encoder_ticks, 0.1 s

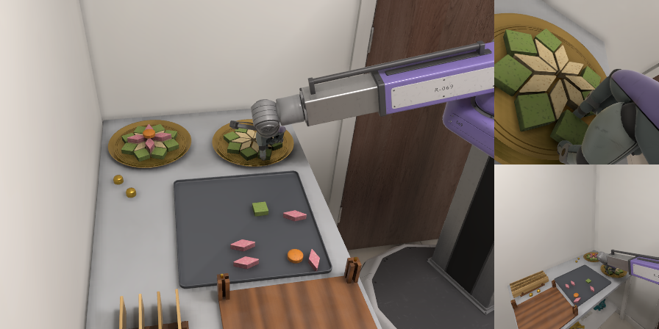R joints 27 77 163 -36 -89 110, 547 -373 848, -1 0 -100, -66 -75 0, 11, tips 15 25 122, 15 71 123, 7 32 70, -8 29 65, -16 31 56. Torso joints 696. Camera 1209 662 1753, -40 -68 -61, -87 49 2
2350,2921,163,1642,1041,3297,11,15,25,122,15,71,123,7,32,70,-8,29,65,-16,31,56,696

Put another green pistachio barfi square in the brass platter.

2350,2916,164,1642,1045,3300,0,16,35,120,16,62,122,7,32,70,-8,29,63,-16,31,57,696
